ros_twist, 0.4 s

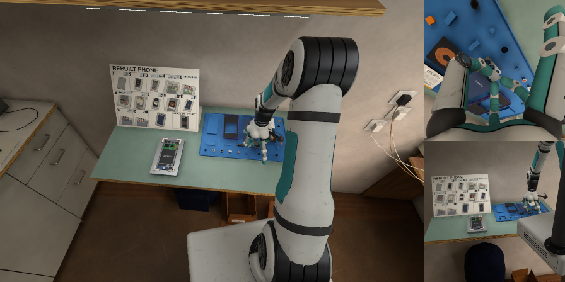R 551 -125 43, 3 -1 -100, 26 97 0, 23, tips 0 -19 133, 106 -35 135, 11 16 132, -11 16 133, -106 -34 135. Base. Camera 16 173 817, 60 -10 -80, -17 -99 0

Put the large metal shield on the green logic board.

twist: {linear: {x: 0.039, y: 0.224, z: 0.017}, angular: {x: 0.01, y: 0.02, z: 0.00}}
gripper: {position: 0.020}
thumb: {thumb_x: 0.000, thumb_y: 0.000, thumb_z: 0.000}
index: {index_x: 0.000, index_y: 0.000, index_z: 0.000}
middle: {middle_x: 0.000, middle_y: 0.000, middle_z: 0.000}
ring: {ring_x: 0.000, ring_y: 0.000, ring_z: 0.000}
little: {little_x: 0.000, little_y: 0.000, little_z: 0.000}
cmd_vel: {linear: {x: 0.000, y: 0.000}, angular: {z: 0.000}}
